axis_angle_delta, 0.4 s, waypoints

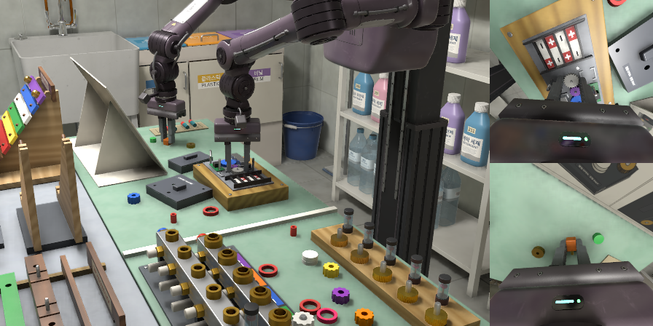R 500 -367 19, 0 0 -100, 57 -82 0, 18. L 434 12 56, 0 0 -100, 92 -39 0, 32. Base. Camera 982 1291 613, -38 -85 -37, -91 40 0

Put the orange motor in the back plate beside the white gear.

right position: -0.1 1.2 2.8; rotation: -0.12 -0.09 -0.99 1.0; gripper: 1.1
left position: 0.0 1.1 1.9; rotation: 0.12 0.08 0.99 0.7; gripper: 3.2
base: 0.0 0.0 0.0
